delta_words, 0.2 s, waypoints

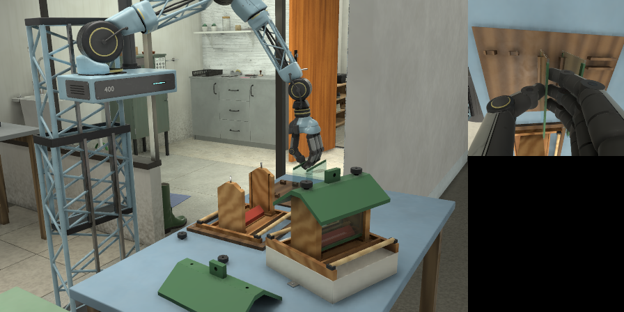R 264 486 1751, 9 99 -6, 82 -11 -56, 0, tips 0 -12 175, 30 8 178, 0 8 178, -30 9 178. Base. Camera 609, -1 25 97, 100 3 0

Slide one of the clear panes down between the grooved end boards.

R up 8t500528483i500483492m500484493r500485492 B500500500
